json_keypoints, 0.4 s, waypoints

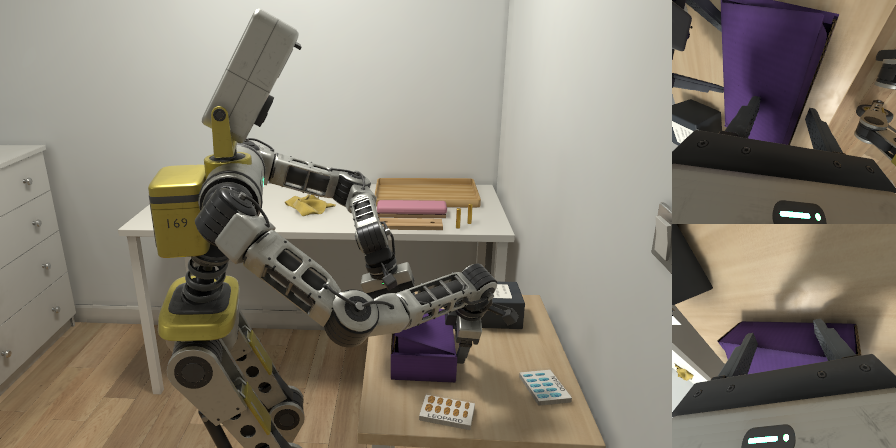R 532 -150 813, -2 42 -91, -18 -90 -41, 80. L 409 -97 854, 31 -6 -95, -93 19 -32, 65. Base. Camera 176 -1287 1543, 7 93 -35, 100 -9 -3
{"right": {"points": [534.0, -200.0, 922.0, 540.6, -105.1, 833.3, 522.6, -194.7, 792.6]}, "left": {"points": [371.6, -89.3, 967.2, 369.9, -89.1, 840.0, 448.5, -105.0, 867.0]}, "base": [0.0, 0.0, 0.000]}

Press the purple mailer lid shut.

{"right": {"points": [534.0, -199.9, 922.1, 540.4, -105.0, 833.4, 522.5, -194.5, 792.7]}, "left": {"points": [378.9, -91.0, 944.6, 362.6, -87.2, 818.5, 443.4, -104.2, 835.7]}}
